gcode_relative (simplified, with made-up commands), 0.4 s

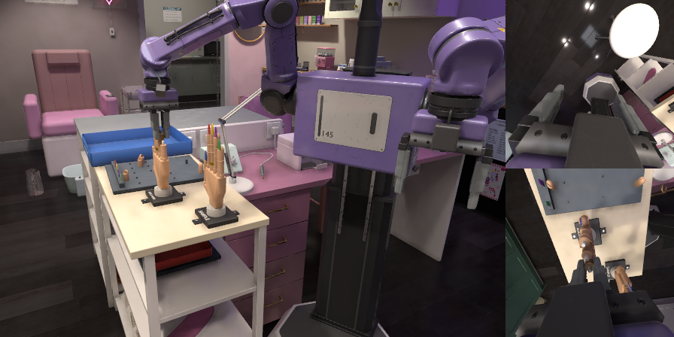R 382 -453 203, 1 0 -100, -86 51 0, 16. L 504 248 244, 0 0 -100, 0 -100 0, 94. Base. Camera 1115 268 475, -81 -47 -35, -51 86 2

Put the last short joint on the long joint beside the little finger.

T1 G91 G1 X0.1 Y0.4 Z1.1 A-0.3 B0.1 C0.0 S29.3
